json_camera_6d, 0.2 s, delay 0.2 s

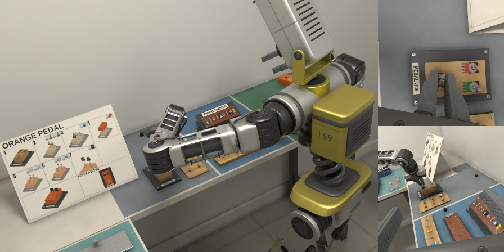R 310 -236 1565, -91 41 2, -19 -48 86, 110. L -103 136 1511, -26 85 46, -21 -52 83, 10. Base. Camera 982, -14 -84 -53
{"right": {"position": [0.310, -0.236, 1.565], "rotation": [-0.359, -0.777, -0.517, -0.193, -0.480, 0.856], "gripper": 0.110}, "left": {"position": [-0.103, 0.136, 1.511], "rotation": [-0.941, -0.121, -0.316, -0.213, -0.515, 0.830], "gripper": 0.010}, "base": [0.000, 0.000, 0.000]}

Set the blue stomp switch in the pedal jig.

{"right": {"position": [0.310, -0.236, 1.565], "rotation": [-0.359, -0.777, -0.517, -0.193, -0.480, 0.855], "gripper": 0.110}, "left": {"position": [-0.103, 0.137, 1.512], "rotation": [-0.941, -0.121, -0.316, -0.213, -0.514, 0.831], "gripper": 0.000}, "base": [0.000, 0.000, 0.000]}
